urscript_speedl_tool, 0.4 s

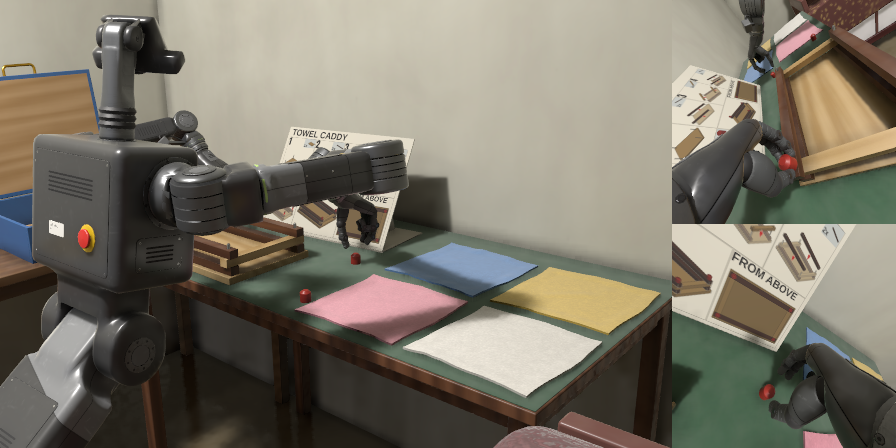R 32 531 1625, 0 100 0, 82 0 57, 39, tips 15 20 124, 24 74 125, 7 74 125, -10 40 66, -21 39 59. L -346 493 1894, 0 100 0, -87 0 50, 12, tips 14 -32 124, 26 -59 125, 6 -60 125, -10 -43 56, -22 -42 51. Base. Camera 1349, -1 29 96, 100 3 0

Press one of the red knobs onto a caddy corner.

speedl(in_tool([0.000, 0.000, 0.000, 0.00, 0.00, 0.00]), a=5) # right
rq_move(150) # right
set_thumb([0.000, 0.000, 0.000]) # right
set_index([0.000, 0.000, 0.000]) # right
set_middle([0.000, 0.000, 0.000]) # right
set_ring([0.000, 0.000, 0.000]) # right
set_little([0.000, 0.000, 0.000]) # right
speedl(in_tool([-0.003, 0.002, 0.007, 0.00, 0.00, 0.00]), a=5) # left
rq_move(255) # left
set_thumb([0.000, 0.000, 0.000]) # left
set_index([0.000, 0.000, 0.000]) # left
set_middle([0.000, 0.003, -0.002]) # left
set_ring([0.000, 0.000, 0.000]) # left
set_little([0.000, 0.000, 0.000]) # left
set_base([0.000, 0.000, 0.000])
